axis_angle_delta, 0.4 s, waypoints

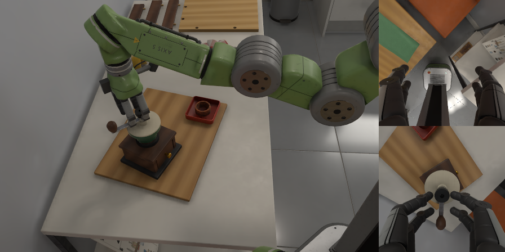R 443 -596 206, 0 0 -100, 11 99 -1, 33, tips 19 -24 146, 18 25 146, -18 24 146, -18 -24 146. L 512 -57 147, 0 0 -100, 0 -100 0, 126, tips 18 74 147, 18 -74 147, -18 -74 147, -18 74 147. Base. Camera 644 -6 832, -35 -56 -76, -80 59 -7

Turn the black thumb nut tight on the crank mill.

right position: -0.6 1.6 0.0; rotation: 0.01 0.00 1.00 54.6; gripper: 2.7; thumb: 0.0 0.4 0.0; index: 0.0 -0.4 0.0; middle: 0.0 -0.3 0.0; ring: 0.0 0.3 0.0
left position: 0.0 0.0 0.0; rotation: -0.64 -0.77 -0.07 0.1
